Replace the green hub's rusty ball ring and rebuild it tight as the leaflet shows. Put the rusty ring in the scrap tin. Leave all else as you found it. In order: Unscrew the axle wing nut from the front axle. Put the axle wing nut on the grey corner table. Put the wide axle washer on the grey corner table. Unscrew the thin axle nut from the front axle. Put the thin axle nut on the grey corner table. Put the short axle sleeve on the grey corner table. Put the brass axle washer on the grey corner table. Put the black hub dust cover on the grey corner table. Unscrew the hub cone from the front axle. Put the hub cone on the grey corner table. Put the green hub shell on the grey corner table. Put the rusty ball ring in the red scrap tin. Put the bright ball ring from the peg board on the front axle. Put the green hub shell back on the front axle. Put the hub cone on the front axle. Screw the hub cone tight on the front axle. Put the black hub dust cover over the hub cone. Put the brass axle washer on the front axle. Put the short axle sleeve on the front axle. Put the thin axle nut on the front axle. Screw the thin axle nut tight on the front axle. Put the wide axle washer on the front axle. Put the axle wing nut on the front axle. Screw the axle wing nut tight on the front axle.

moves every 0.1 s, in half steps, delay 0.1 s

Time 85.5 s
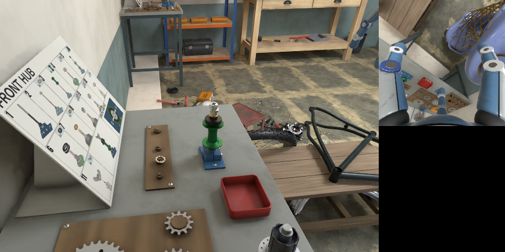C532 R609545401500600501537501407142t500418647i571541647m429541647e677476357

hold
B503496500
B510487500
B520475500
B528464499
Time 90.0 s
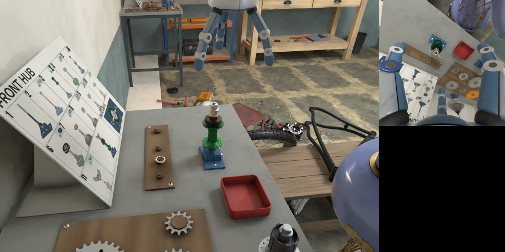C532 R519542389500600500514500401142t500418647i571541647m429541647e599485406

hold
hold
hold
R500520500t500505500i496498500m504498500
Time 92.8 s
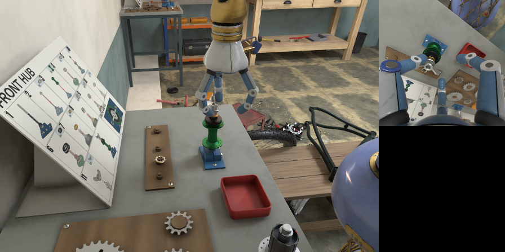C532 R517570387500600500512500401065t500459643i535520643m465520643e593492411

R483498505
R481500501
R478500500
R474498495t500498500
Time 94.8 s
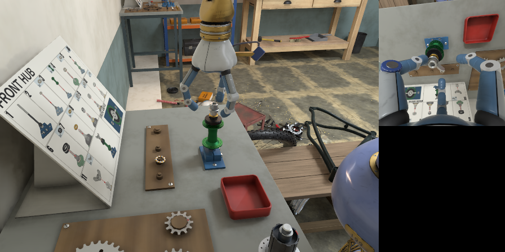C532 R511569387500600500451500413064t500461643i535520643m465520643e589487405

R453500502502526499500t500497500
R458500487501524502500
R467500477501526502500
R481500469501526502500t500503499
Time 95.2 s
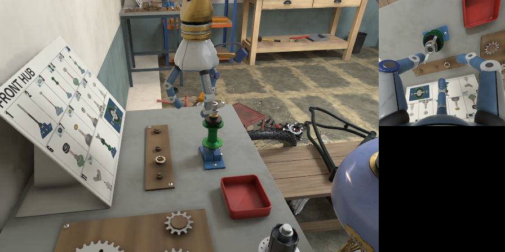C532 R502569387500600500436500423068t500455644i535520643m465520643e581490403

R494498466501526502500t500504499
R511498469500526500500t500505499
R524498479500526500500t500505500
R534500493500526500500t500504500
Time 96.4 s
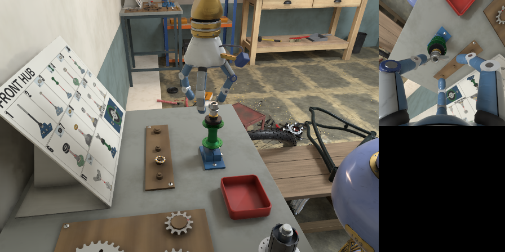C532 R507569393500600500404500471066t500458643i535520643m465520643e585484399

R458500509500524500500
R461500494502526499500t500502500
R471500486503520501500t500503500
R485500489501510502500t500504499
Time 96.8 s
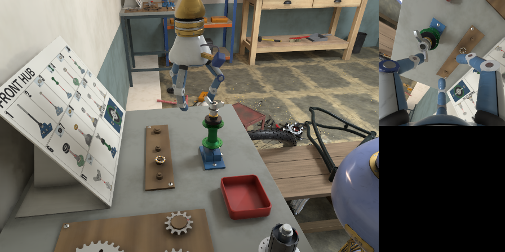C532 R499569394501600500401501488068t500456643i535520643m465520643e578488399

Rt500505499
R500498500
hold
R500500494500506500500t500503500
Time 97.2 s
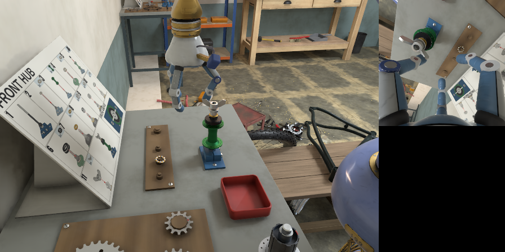C532 R498569393500600500400500491065t500459643i535520643m465520643e577488399

R497500482500516500500
R502498473500524500500
R514498471500526500500
R528498478500526500500
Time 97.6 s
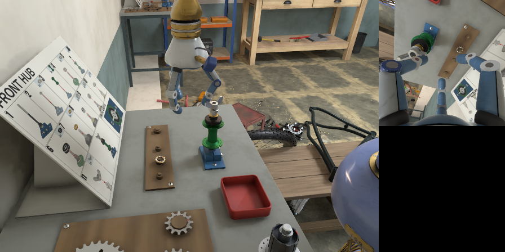C532 R498569390500600500400500503064t500462643i535520643m465520643e576487397

R536500492500526500500t500499500
R540500507500526500500
R540500523500526500500t500496500
R533500534500528500500t500495500
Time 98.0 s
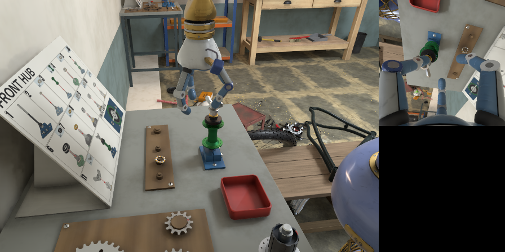C532 R505569389500600500402500521062t500464642i535520643m465520643e582482394

R523500545500526500500t500494501
R507498549500526500500
R491498547500526500500e490506506
R479500539500526500500
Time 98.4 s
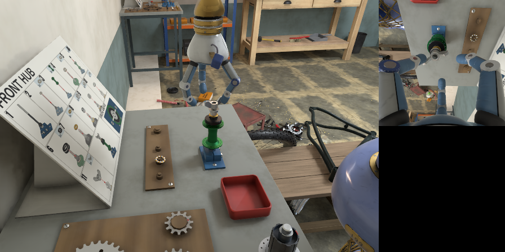C532 R509569398500600500408500540067t500457643i535520643m465520643e586480394

R470500527502524499500
R467500514502524499500t500503499
R466500497500526500500t500504499
R473500483500526500500t500505499e482512503
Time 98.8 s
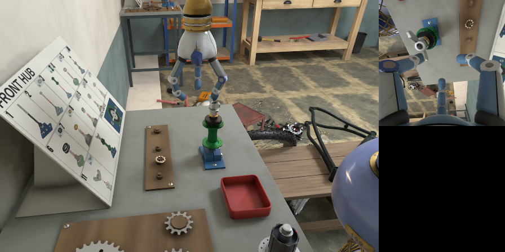C532 R503569403500600500417500556067t500456643i535520643m465520643e581483395

R484498472501526502500t500505499e491504499
R500500468501526502500
R517500467500526500500
R531500474500528500500t500499501
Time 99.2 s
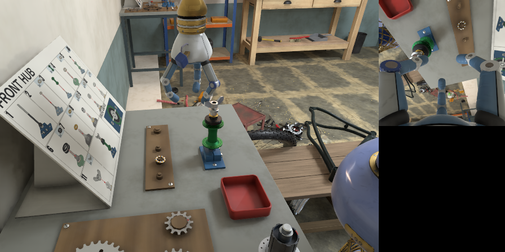C532 R501569397500600500429500570063t500463642i535520643m465520643e579484395

R541498485500528500500
R547498498500526500500t500496502
R546498511500526500500
R541500526500526500500t500495501
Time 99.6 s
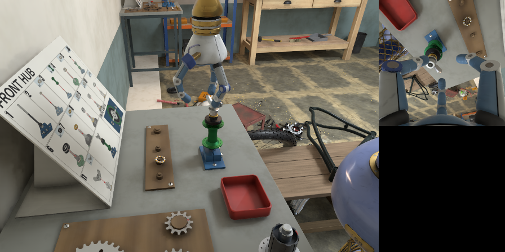C532 R509569395500600500444500583063t500463643i535520643m465520643e584479390

R531500539500526500500
R516500543499524498500t500498500
R501498545499524498500e498512522
R487500538502524499500t500502499e492518527
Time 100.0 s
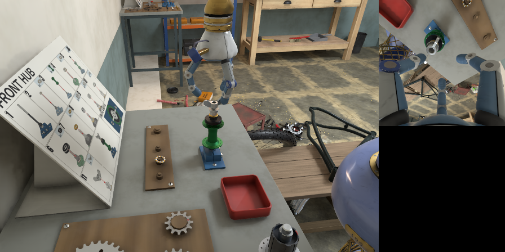C532 R514569403500600500460500592067t500456644i535520643m465520643e589477389

R476500527502526499500
R470500510500526500500t500504499
R467500494500526500500t500504499e479514513
R475500480501526502500t500504500e486510508
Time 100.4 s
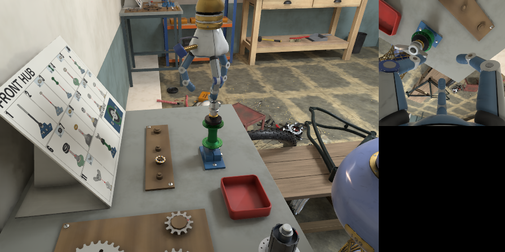C532 R510569407500600499478501598066t500458643i535520643m465520643e586480394

R486498471503526501500t500503500
R499498461500526500500
R516500459500526500500
R529500466500526500500t500497501
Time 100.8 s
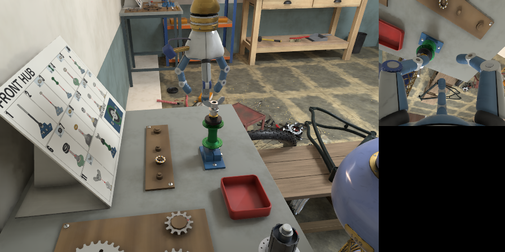C532 R508568401500600500496500600062t500464642i535520643m465520643e584481393

R541500474500526500500t500496501
R534500477500522500500t500494501
R514500471
R494504470t500503496i496498494m504498494
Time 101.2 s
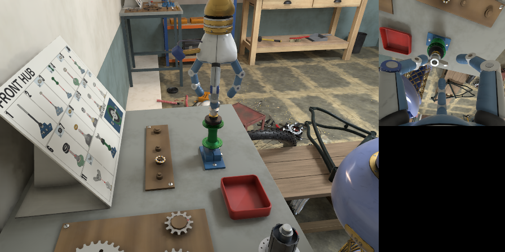C532 R514569395500600500513500599065t500460643i535520643m465520643e589476387

R492516481t500506493m509495489
R498522494i496498494m504498494
R500516500i496498494m503498494
R498508501500500500500m502499498
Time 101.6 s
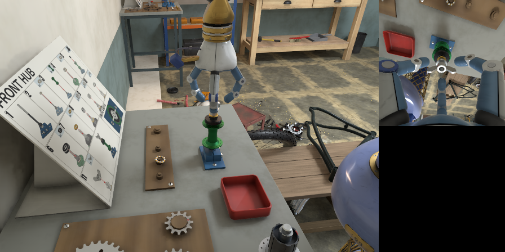C532 R513572392500600500513500599053t500465636i530517637m471517635e587476386

Rt500500499i497498497m502499498
Rt500502498i499499499
Rt500503497
Rt500503500i497498499m503498499
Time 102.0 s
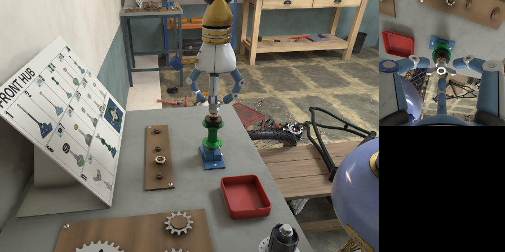C532 R513572392500600500513500599048t500467635i527516633m473516633e587476387

Rt500499501i498499500m502499500
Rt500504499i496498500m504497500
Ri496498500m504497500
Ri496498500m504497500
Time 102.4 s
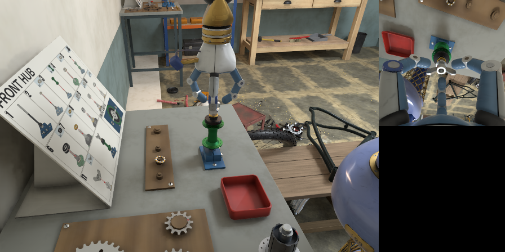C532 R513572392500600500513500599042t500469634i524514633m476514633e587476387

Rt500504499i496498500m505498500
Rt500506500i496498500m504498500
Rt500505500i496498500m505498500
Rt500504500i496497500m504497500
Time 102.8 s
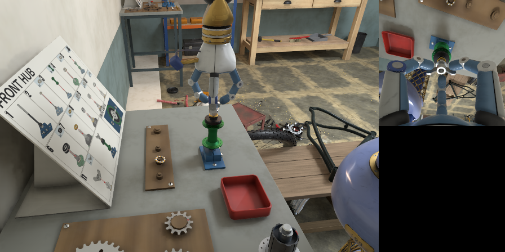C532 R513572392500600500513500599030t500476633i520511633m481511633e587476387

Rt500503500i496497500m504497500
Rt500504500i496497500m504497500
Rt500504500i495498500m505498500
Rt500504500i500501500m505498500
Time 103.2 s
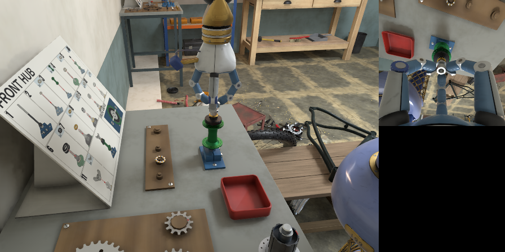C532 R513572392500600500513500599020t500480633i516508633m486508633e587476387

Rt500505500m501500500
Rt500505499m500500499
Rt500506499
Rt500506499
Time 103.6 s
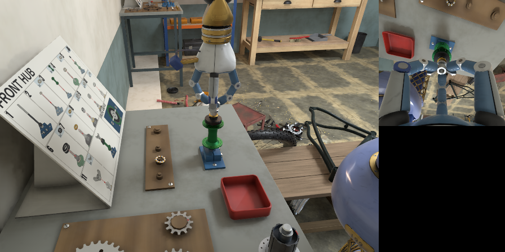C532 R513572392500600500513500599019t500483634i516509633m486508633e587476387

Rt500504499
Rt500507495i491495495m509494494
Rt500512490i483491488m517490487
Rt500517486i479488483m522487481
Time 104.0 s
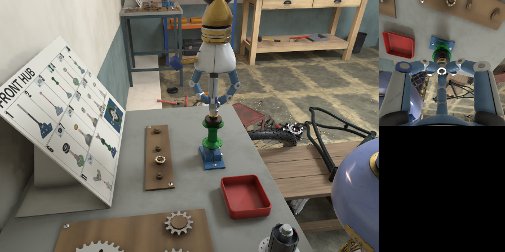C532 R513572391500600500513500599015t500484634i514507632m487508633e587476387

R503500503500478500500i482492485m521487481
R503498501500432500500i482493486
R503498501500396500500
R503498501500380500500i482494486e508516536
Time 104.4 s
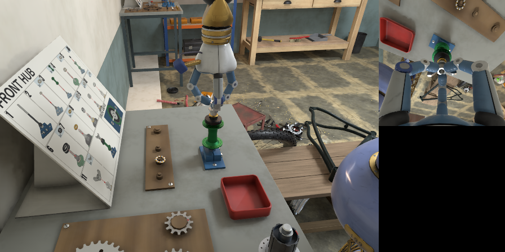C532 R513573392500600500483500599013t500485633i513505631m488508632e587477389

R503498501500376500500
R503498501499376498500m519486481
R503498501497376499500
R501498502497376499500i481495486m519485481
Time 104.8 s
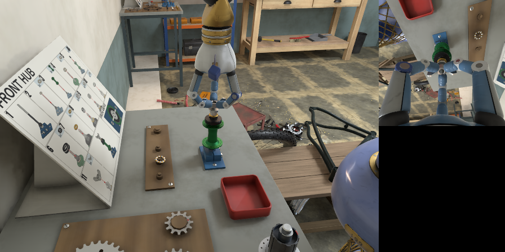C532 R513572392500600501413500550013t500486633i513505631m488509632e589481397

R501498502498378501500
R501498502500378500500
R501498502500378500500
R501498502500378500500
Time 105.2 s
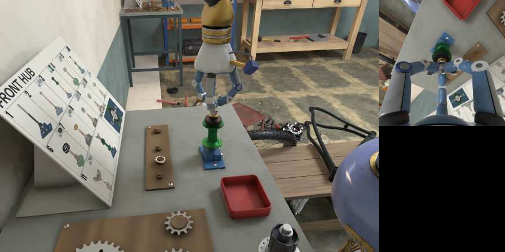C532 R513572392500600500406500465013t500486633i513505631m487509632e590489407

R500498500498378501500
R500498500499378498500i481496487m519484481
R500496500499380498500
R500496500500378500500
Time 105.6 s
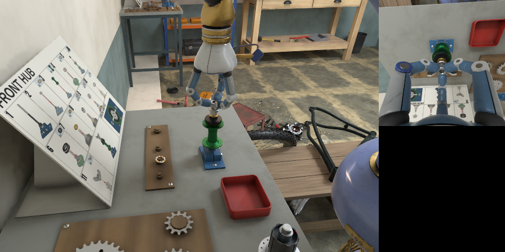C532 R513572392500600500467500406013t500486633i513506631m487509632e590498416

R499500498498378501500
R499500498500376500500
R499500498500402500500e491540521
R499500498500446500500
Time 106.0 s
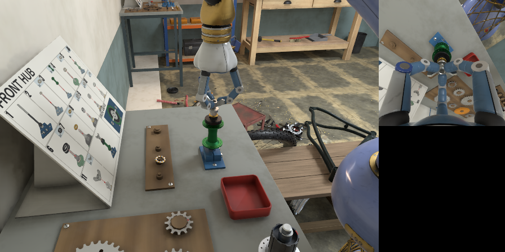C532 R513572392500600500550500414013t500486633i513506631m487509632e589507422

Ri481497488m519483481
Rt500514488i483498489m518484482
Rt500512491i486501493m514486486
R499494498t500514489i483499490m517484483
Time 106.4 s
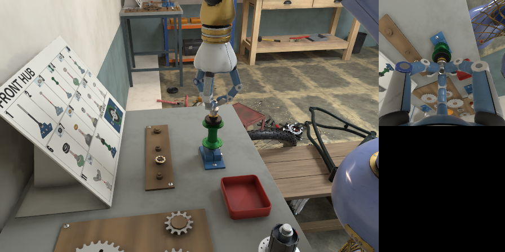C532 R513572392500600500562500422013t500486633i513505631m487508632e588510423

R499482498t500515487i481498488m520483479
R494472511500508500500t500514489i483498490m520484481
R483466537500522500500t500511491i488501494m514487487
R468472565500538500500
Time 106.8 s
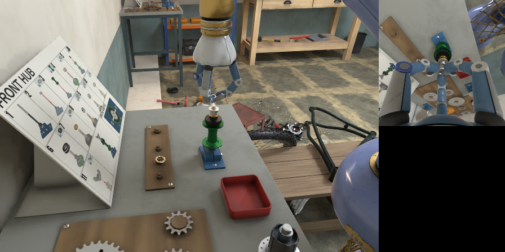C532 R512568394500600500559500419013t500486632i512506631m486508632e588509422

R455490590500554500500i487500493m517486484
R448504606502566499500t500513490i487498492m520485481
R447510613502574499500t500514489i485496490m523485479
R446512611503578501500t500515488
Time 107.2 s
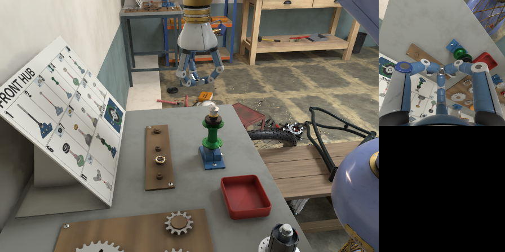C532 R503566413501600499522499403013t500486632i510508631m484507633e584508421

R446514611504580500500m522486480
R448528606504582500500
R455554590505580502500
R467584568505578502500
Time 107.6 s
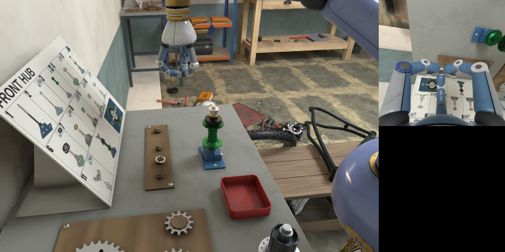C532 R492571434501600498466499406013t500486632i510508631m484507633e572514418

R483606537504572500500
R493620516503564501500
R499622503503552501500
R502608499501536502500
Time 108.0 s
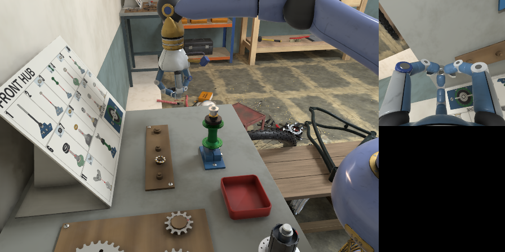C532 R489592441501600499426500433013t500486632i510508631m484507633e566525419

R501588497t499514488i487495491m523486479e501528508
R500562500501504502500
R500538500
R500520500t500508494i492497495m514492490
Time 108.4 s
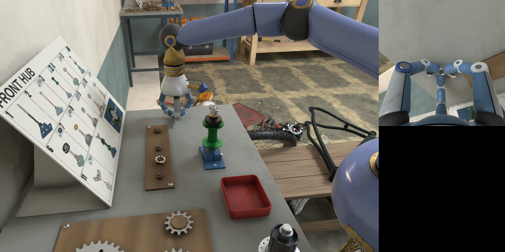C532 R488609441500600500419500442013t500486632i510508631m484507633e565532421

Rt500501500i499500500m502499500
Rt500499500i500501500m500500501
Rt500498500i501501500m499501500
Rt500498500i502501500m498501500
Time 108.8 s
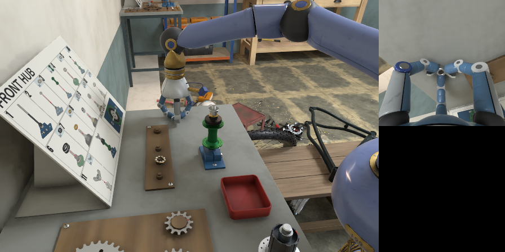C532 R488610441500600500419500442015t500485633i511508631m483507633e566533421

Rt500498500i503501500m498501500
Rt500491500i509504500m494504499
Rt500484501i513506501m490507499
Rt500487501i512506501
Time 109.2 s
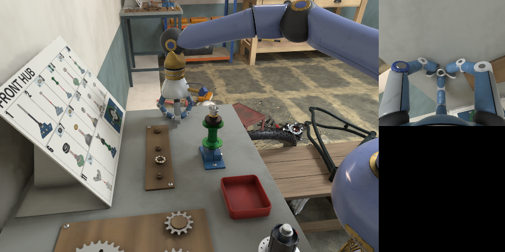C532 R488611441500600500419500442026t500479633i516511631m480510633e566533422

Rt500493500i508504501m495504500
Rt500499499
hold
hold
hold
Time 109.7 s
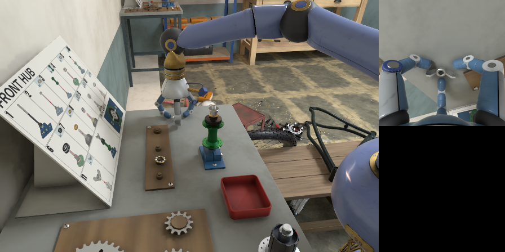C532 R488611441500600500419500442046t500469632i526516632m473515632e566533421

R500484500
R500466500
R500442500
R500422500t500501500i498499500m502499500
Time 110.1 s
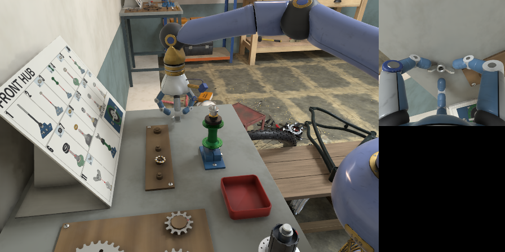C532 R489606441500600500419500442046t500469632i526516632m473515632e566531421

R500400500t500503500i497498500m504498500
R502384499t500503500
R504376490t500503500
R511384474t500503499i498499499m502499499
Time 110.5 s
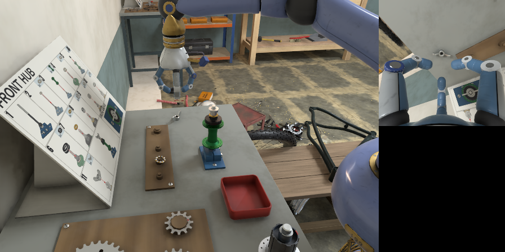C532 R489585441500600500419500442039t500472632i524514632m476513632e567522419

R526410442t500501500i499499500m501500500
R542440413t500501499i498499499m503499499
R554468396t500502499i496498498m504498498
R558484388t500500501i500500501m499501501
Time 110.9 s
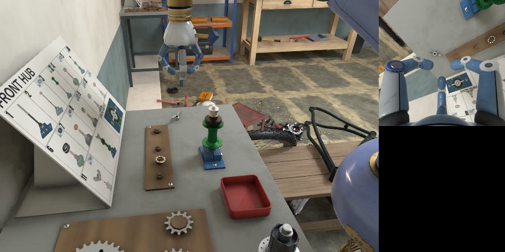C532 R495568428499600501419500441035t500474632i522513632m478512632e574509416

R557492386
R555494387
R556498388
R551506397
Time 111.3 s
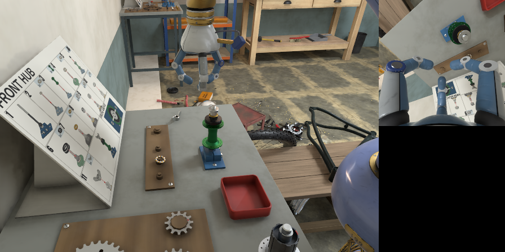C532 R507566404499600502419500441036t500474633i522513633m477513633e586497413

R536528429
R517546463
R505546487
R502530495t500503500i498498500m502498500
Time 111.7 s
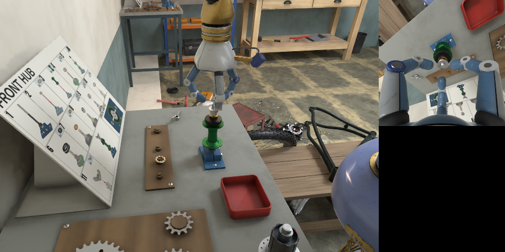C532 R513573392500600501419501441037t500474633i522513633m477514633e590492411

Rt500505500i496497500m504497500
R500504500t500505500i496497500m504497500
Rt500504500i495498500m505498500
Rt500503500i495498500m505498500
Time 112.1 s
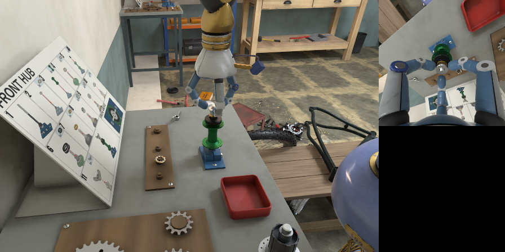C532 R513575392500600500419500441028t500479633i519510633m480511633e589494412

Rt500503500i495498500m505498500
Rt500503500i495497500m504497500
Rt500504500i500499500m504497500
Rt500504500m500500499
Rt500501499i496498498m503498498
